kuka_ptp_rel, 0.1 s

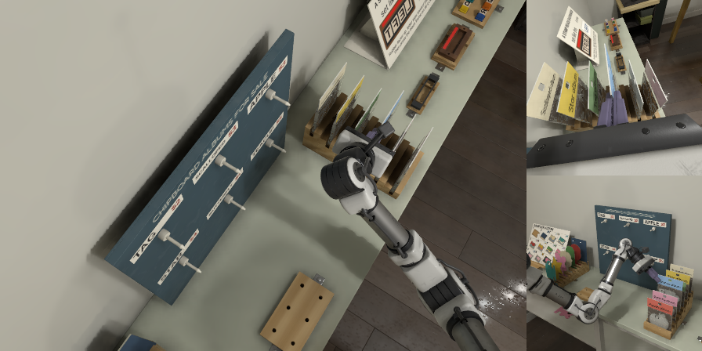R joints 47 42 -41 103 -27 -113 -125, 753 -323 219, 14 -80 -58, -99 -17 0, 1. Torso joints 685. Base. Camera 606 187 1162, 26 -27 -93, -73 -68 0

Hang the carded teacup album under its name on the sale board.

PTP_REL {A1 -0.85, A2 -0.54, A3 0.03, A4 0.87, A5 -0.92, A6 -0.92, A7 -0.04}
GRIP(0.3)
